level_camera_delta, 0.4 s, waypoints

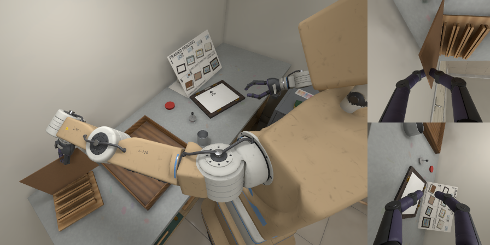R 289 656 702, -85 46 25, -43 -89 17, 24, tips 0 -21 146, 0 20 146. L -563 651 351, -59 80 -14, 52 25 -82, 0, tips 0 8 144, 0 -5 146. Base. Camera 872, -6 78 62, 100 7 0

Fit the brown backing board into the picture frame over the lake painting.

R450507424502469525499i500500500 L520440511502501501500t500474483i500539470 B500501500
